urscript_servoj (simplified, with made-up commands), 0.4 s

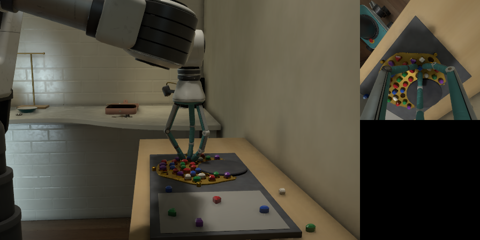R joints 76 -5 -93 95 73 -90 79, 432 233 29, 0 0 -100, 93 37 0, 17, tips 0 -15 199, 12 7 200, -13 8 199. Torso joints 336. Base. Camera 468 -741 301, -6 98 -17, 100 6 0
servoj([1.3255, -0.0951, -1.6305, 1.6503, 1.2738, -1.5681, 1.3797])
rq_move(231)
set_thumb([0.000, -0.015, 0.199])
set_index([0.012, 0.007, 0.200])
set_middle([-0.013, 0.008, 0.199])
set_torso([0.336])
set_base([0.000, 0.000, 0.0000])

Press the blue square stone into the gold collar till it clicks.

servoj([1.3444, -0.0969, -1.6059, 1.6532, 1.2944, -1.5894, 1.3777])
rq_move(234)
set_thumb([0.000, -0.013, 0.200])
set_index([0.010, 0.006, 0.200])
set_middle([-0.011, 0.006, 0.199])
